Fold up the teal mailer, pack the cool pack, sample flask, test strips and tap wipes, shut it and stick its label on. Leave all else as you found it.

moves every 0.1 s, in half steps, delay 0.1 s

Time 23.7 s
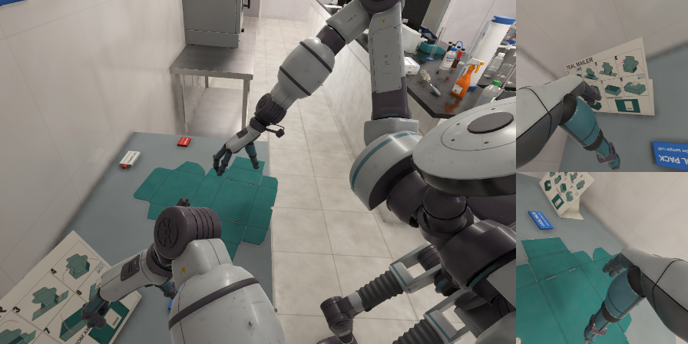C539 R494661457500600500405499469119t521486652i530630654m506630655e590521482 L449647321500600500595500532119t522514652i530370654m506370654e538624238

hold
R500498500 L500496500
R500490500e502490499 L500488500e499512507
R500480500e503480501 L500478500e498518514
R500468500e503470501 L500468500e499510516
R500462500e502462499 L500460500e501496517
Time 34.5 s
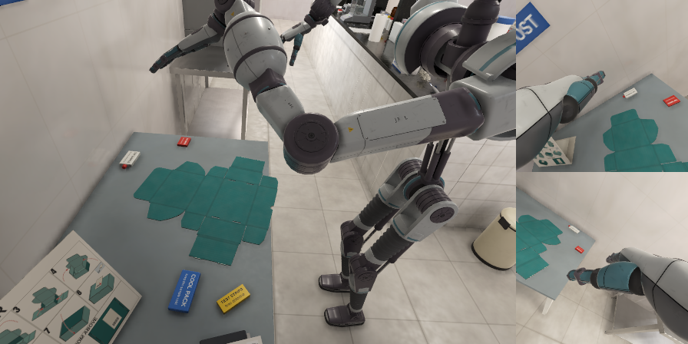C539 R544599586499600500400499501072t602572625i535662636m506668644e644460582 L458585472499600500600501499034t573372592i537324622m506310626e535584383

Rt477533481i501507493m500512489
Rt487509496i501503497m500502498 Li500498497
Rt495495508i502492508m500473518 Li500499498
Rt489486517i503478517m500402521 Li500501500
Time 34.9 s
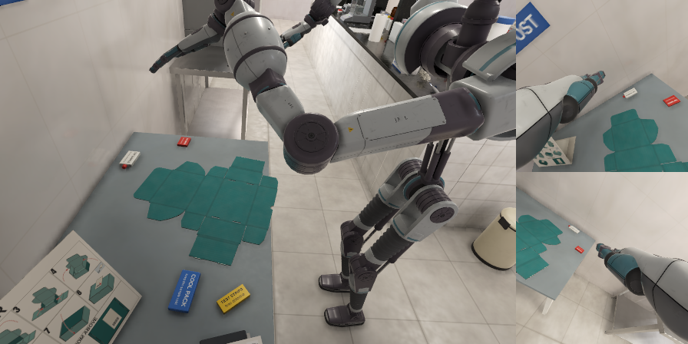C539 R544599586499600500400499501035t577624595i537673625m506685631e644460582 L458585472499600500600501499036t573372592i537321618m506310626e535584383

Rt480478520i502468522m501372472 Li500502502
Rt474479513i501475514m502406429
Ri500486507m501466436
Rt490496501i500494503
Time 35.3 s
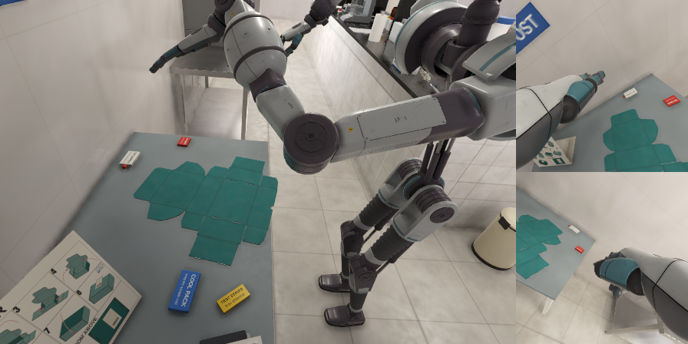C539 R544599586499600500400499501000t551601616i540640648m508549596e644460582 L458585472499600500600501499035t573372592i537323620m506310626e535584383

Rt497496502i500497501m500500492
Rt499497501i498498501m500500497
Ri494518491
Ri496518491
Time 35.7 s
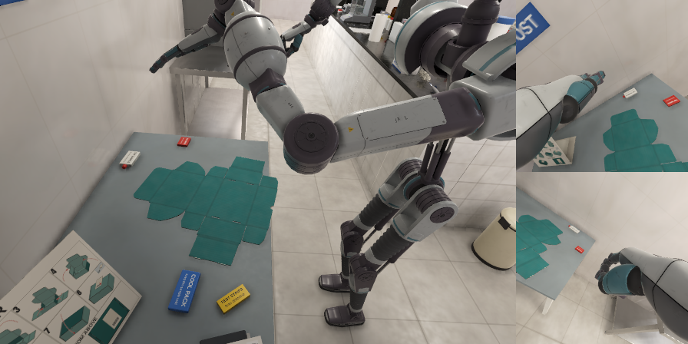C539 R544599586499600500400499501000t545596618i539637650m508549580e644460582 L458585472499600500600501499035t573372592i537323620m506310626e535584383

Ri498515491
Ri501512491
Ri501513490
Ri501513489
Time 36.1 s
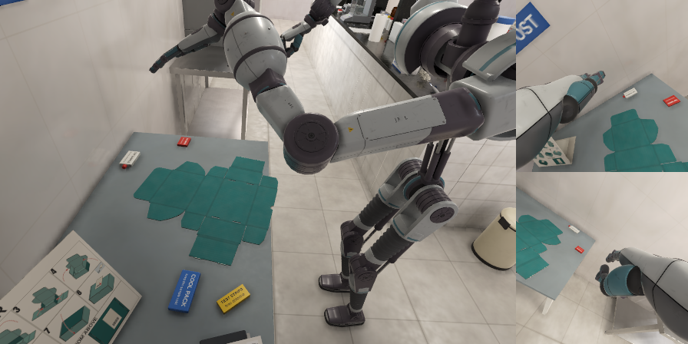C539 R544599586499600500400499501000t545596618i536660636m508550580e644460582 L458585472499600500600501499035t573372592i537323620m506310626e535584383

Ri501512489
Ri501510489
Ri501507492
hold
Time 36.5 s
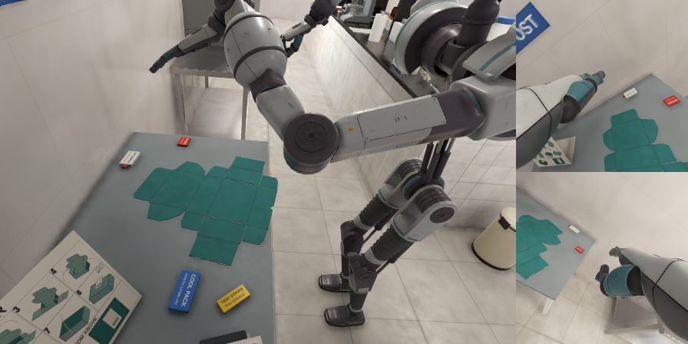C539 R544599586499600500400499501000t545596618i537675622m508550580e644460582 L458585472499600500600501499035t573372592i537323620m506310626e535584383

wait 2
L500502498
L500508494500502498500
L500518490500504496500e506518496
L500526484500506494500e510530496
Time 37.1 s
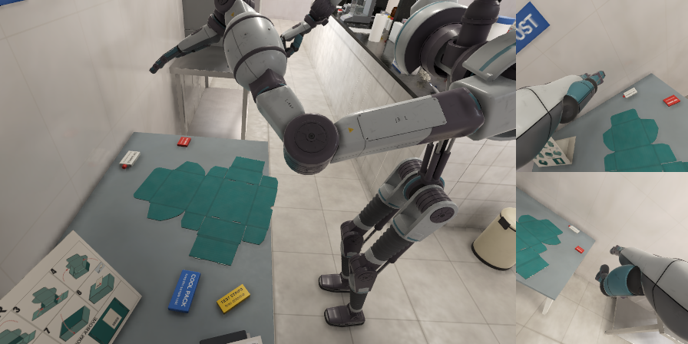C539 R544599586499600500400499501000t545596618i538677620m508550580e644460582 L458585472500600500600500499035t573372592i537323620m506310626e535584382

L502536478500506494500e514540494
L500542470502508492500e518546488
L501550464502510490500e522552486
L503558456502512490500e526558484
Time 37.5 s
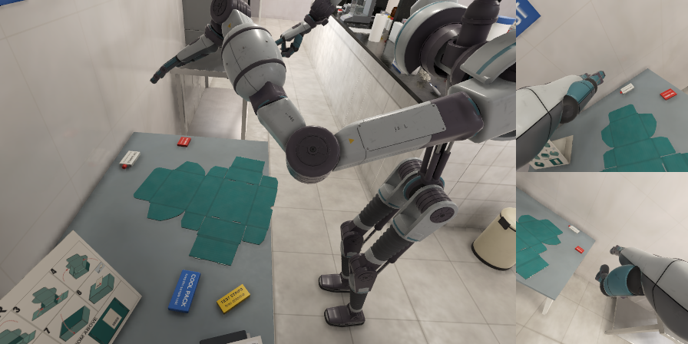C539 R544599586499600500400499501000t545596618i538677620m508550580e644460582 L458592468504600501600496494035t573372592i537323620m506310626e538592381

L505566452502512490500e532564484
L505574446502512490500e536570483
L507580440500514488500e542572483
L511586432500514488500e546574481
